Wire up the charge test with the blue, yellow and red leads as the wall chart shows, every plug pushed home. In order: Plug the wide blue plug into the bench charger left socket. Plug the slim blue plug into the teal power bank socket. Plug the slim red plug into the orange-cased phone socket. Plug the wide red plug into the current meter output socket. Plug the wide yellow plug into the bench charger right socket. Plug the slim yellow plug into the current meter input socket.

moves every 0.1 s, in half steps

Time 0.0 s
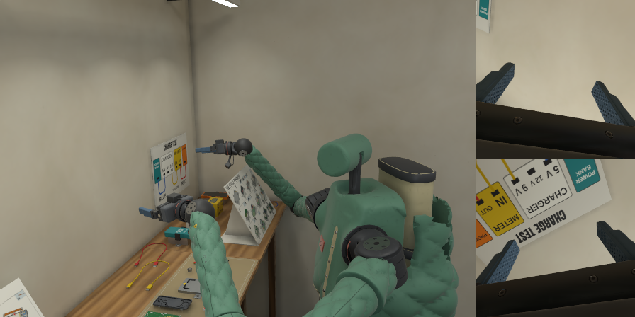C513 R448603738401507514485476404110e578690772 L428610569428507569432509427110e506665428

R502496498 L502498498
R502494498 L502496498
R502490498e500490502 L502490498e498496504
R504482498e500482500 L502482498e498488504
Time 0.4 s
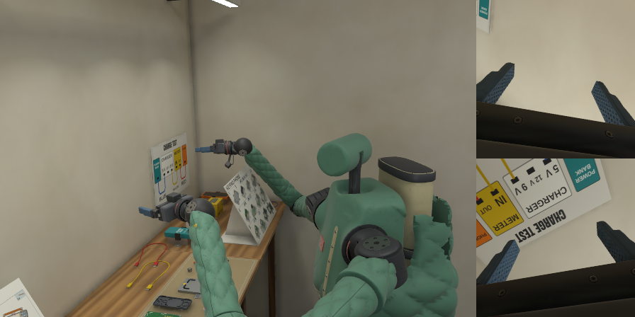C513 R448602738401507514485475404110e578690772 L428609569428507569432509427110e506665428

R504472498e500474500 L504472496e498480504
R504466498e500468500 L504466496e498472504
R502460498e500460502 L502460498e498466504
R502452498e498452502 L502454498e496458504
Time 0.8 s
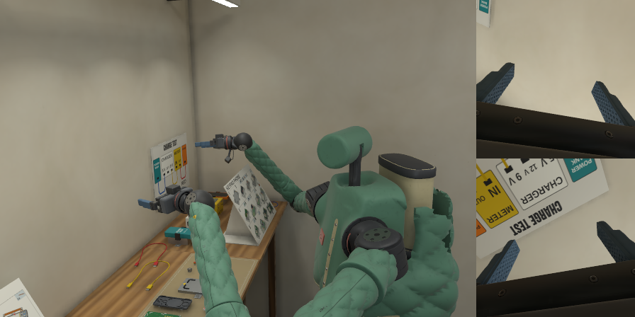C513 R448595738401507514485475404110e578684772 L428602569428507569432509427110e506658428

R502446498e496448504 L502448498e496454504
R504444498e496446504 L502444498e496452504
R504446496e498448502 L504448498e495456506
R502450496e498450502 L504452498e496458504
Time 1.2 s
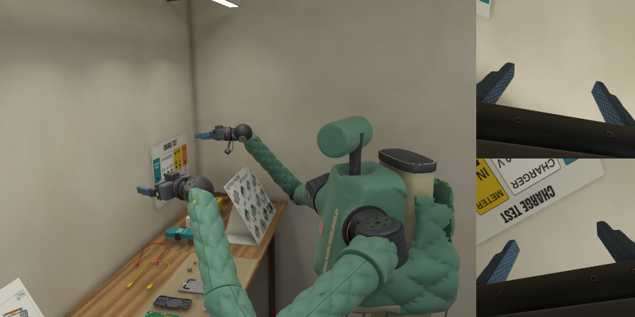C513 R449584738401507514485475404110e578673772 L428591569428507569432509427110e506648428

R502450498e498452502 L502452498e498458504
R502454498e500454500 L502454498e498460504
R504448498e500450502 L502448498e496456504
R504452498e500452502 L504452498e498458504
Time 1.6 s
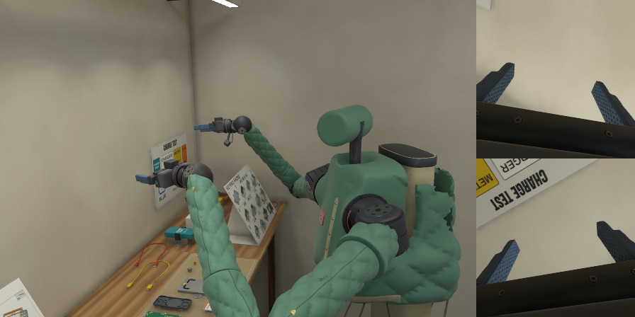C513 R449575738401507514485475404110e578664772 L428581569428507569432509427110e506639428

R504452498e498452502 L504452496e498460504
R502454498e498454502 L504456496e498462504
R502454496e498454502 L502456498e498462504
R502454496e498454502 L502454498e496460504
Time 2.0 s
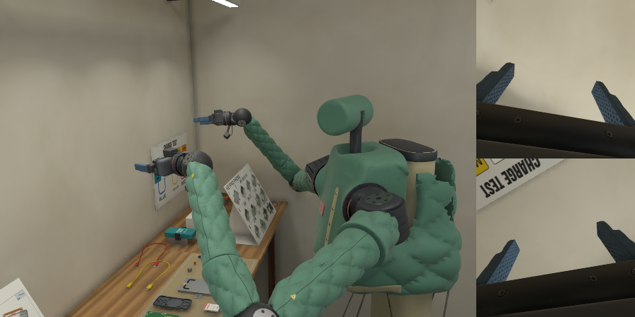C513 R448566738401507514485475404110e578655772 L428573569428507569432509427110e506630428

R504456498e500456500 L502458498e496462504
R504452498e500452502 L504454498e496460504
R504454498e500454502 L504456498e496462504
R502458498e500456500 L502456498e496464504
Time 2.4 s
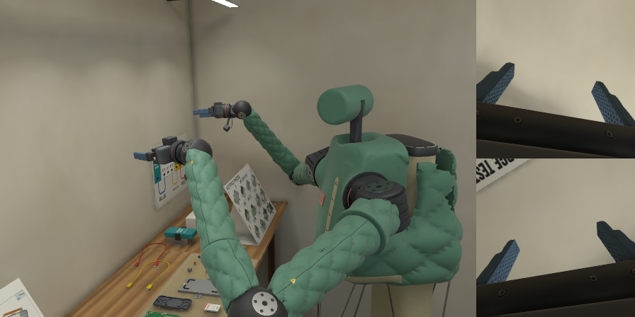C513 R449557738401507514485475404110e578646772 L428564569428507569432509427110e506621428

R502456498e500456500 L502456496e498462504
R502448496e498450502 L502450498e498456504
R504448496e498448502 L504450498e496454504
R504454498e500452502 L504454498e496460504
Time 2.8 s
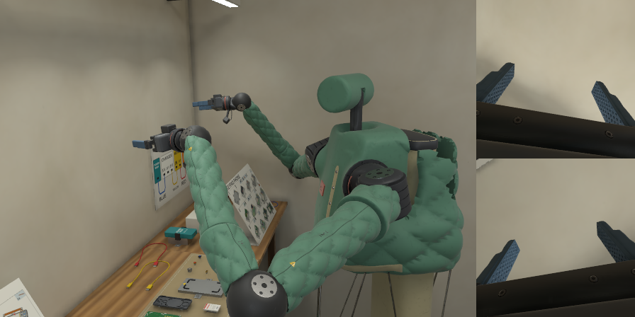C513 R448548738401507514485475404110e578637772 L428555569428507569432509427110e506612428

R504452498e498452502 L504454496e496460504
R502454498e498454502 L502454496e496462504
R502458498e500456500 L502458498e496464504
R504454498e500452502 L502454498e495460506
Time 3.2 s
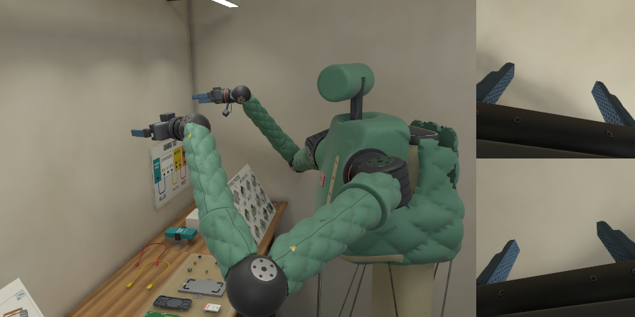C513 R448540738401507514485475404110e578629772 L428546569428507569432509427110e506603428

R504452496e500452502 L504456498e496460504
R504454496e498454502 L504456496e496462504
R504454498e498454502 L504456496e495462506
R504458498e498456500 L502458498e495464506
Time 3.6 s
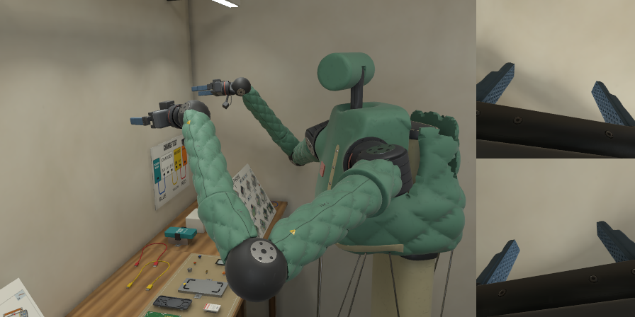C513 R449531738401507514485475404110e578620772 L428538569427507568432509427110e506595428

R502452498e498452502 L502454498e495460506
R502452496e498450502 L504452498e495458506
R504454496e500452502 L504454496e496460504
R504456498e500456502 L504456496e496462504
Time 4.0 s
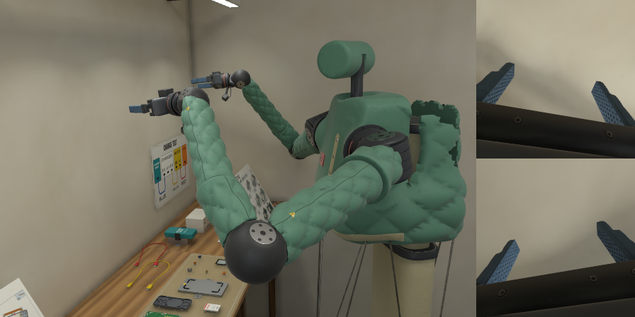C513 R448522738401507514485475404110e578611772 L428529569428507568432509427110e506586428

R504458498e500458500 L504460498e495464506
R504464498e502460498 L504466498e498468504
R504474496e502470498 L502474498e498478504
R502482498e500480500 L502482496e496488502
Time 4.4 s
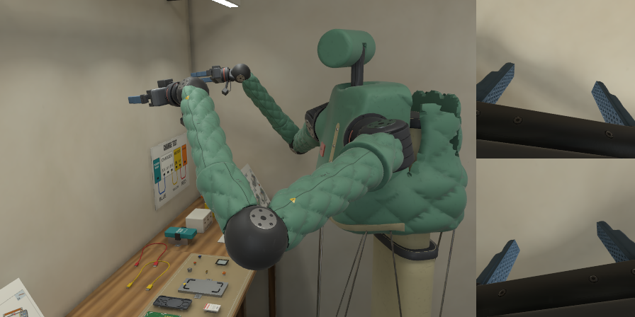C513 R449516738401507514485475404110e578604772 L428523569428507569432509427110e507578427

R502488498
hold
hold
hold
hold
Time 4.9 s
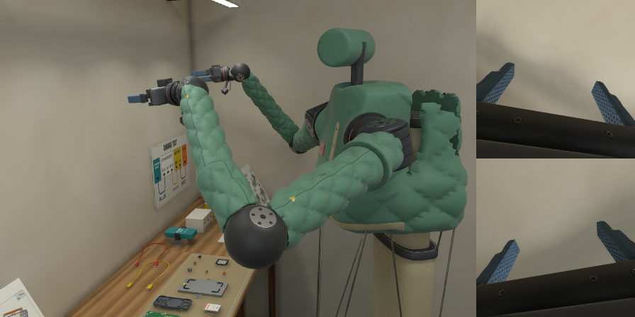C513 R448515738401507514485475404110e578603772 L428522569428507569432509427110e506578427

hold
L504494498500500502500
L502492500502500504500e496498504
L502490502501500506500e496500502
L502486502503500510500e496498504
